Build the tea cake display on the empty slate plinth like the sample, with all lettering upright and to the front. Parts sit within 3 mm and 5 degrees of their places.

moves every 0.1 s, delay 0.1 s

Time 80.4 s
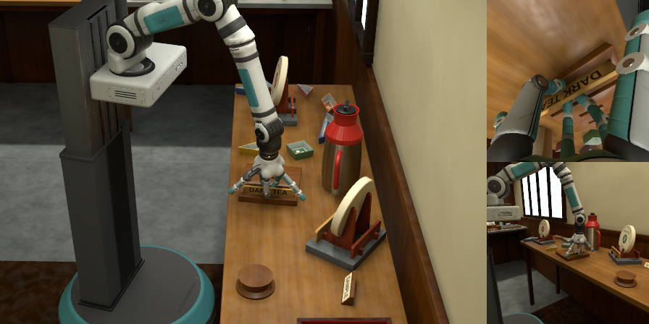C533 R519843737502599516515484598023t500481646i613463629m511516647r488516647l387464629e479691748

Rt500505500m497496500r503496500
Rt500505500m497496500r503496500
Rt500505500m497496500r503496500
Rt500505500m497496500r503496500
Rt500500499m497495500r503495500
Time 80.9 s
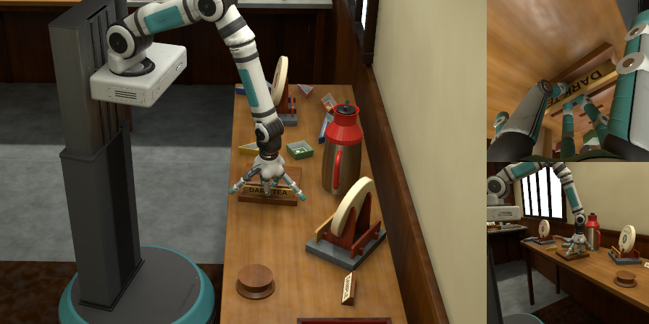C533 R519844737502599516515484598010t500488647i613463629m508511647r492511647l387464629e479691748

Rt500505497i499500501m497495497r503495497l501500501
Rt500515491i497501503m492489491r508489491l505501504
Rt500524484i494502506m488484486r512484486l506502505
Rt500525482i492503507m487483485r513483485l506502505
Ri493502506l506502505
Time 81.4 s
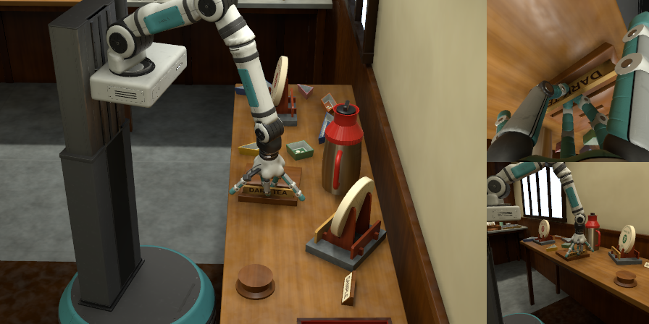C533 R519844737502599516515484598005t500490646i609464632m506509646r494509646l392465633e479691748

Rt500523483i494502505m488482485r512482485l506502505
Ri494502505l506502504
Rl506502504
Rl507502504
Rl507502504
